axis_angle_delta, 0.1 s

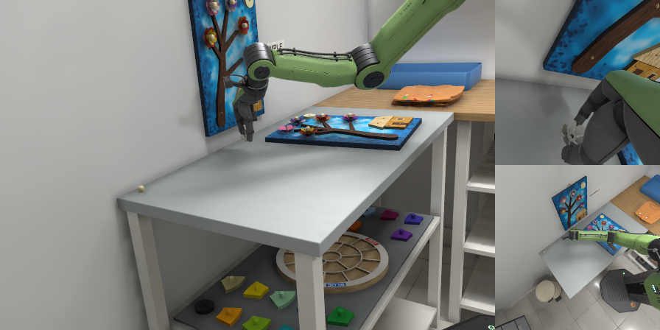R 475 -523 57, 0 1 -100, -5 -100 -1, 18, tips 15 23 125, 15 68 126, 6 44 72, -10 40 63. Base. Camera 925 603 379, -35 -88 -32, -91 40 -10

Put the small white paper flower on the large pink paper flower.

position: 1.1 2.6 0.3; rotation: 0.03 0.02 1.00 8.6; gripper: 1.4; thumb: 0.0 0.2 0.0; index: 0.0 -0.3 -0.1; middle: 0.0 0.0 0.0; ring: 0.0 0.0 0.1
base: 0.0 0.0 0.0
